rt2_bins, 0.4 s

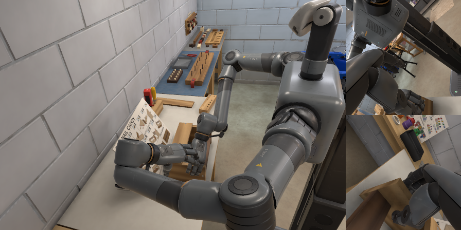R 410 113 95, 31 14 -94, -31 95 4, 40, tips 17 19 123, 26 75 125, 6 75 125, -15 76 121. L 381 298 300, -1 -38 -93, 74 62 -26, 96, tips 16 10 123, 29 -103 124, 6 -103 125, -18 -103 121. Base. Camera 123 775 892, 40 -72 -57, -90 -44 -8

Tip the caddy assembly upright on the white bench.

0 128 128 127 128 128 128 150 128 129 128 128 127 128 128 127 127 128 126 128 128 128 128 128 128 128 0 128 128 128 128 128 128 128 128 128 128 128 128 128 128 128
